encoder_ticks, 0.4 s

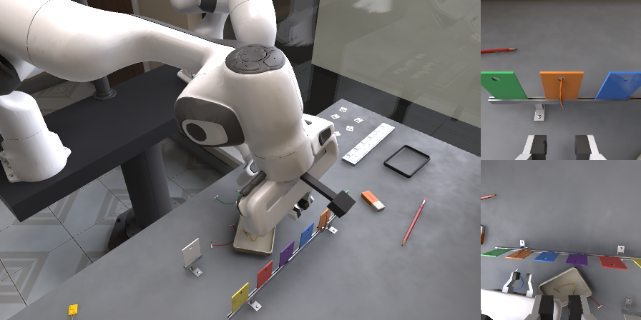R joints -13 51 37 64 -21 58 -157, 852 -202 1003, 21 21 -96, -6 -97 -22, 12. L joints 27 59 5 69 -102 26 -66, 789 -71 861, 86 -5 -51, -6 -100 0, 24. Camera 1052 -576 1458, -51 57 -65, 75 66 0
1904,2632,2468,2774,1805,2709,259,12,2360,2719,2108,2830,886,2340,1293,24

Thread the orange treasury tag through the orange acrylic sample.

1904,2632,2468,2774,1805,2709,259,12,2354,2545,2086,3027,849,2325,1350,24
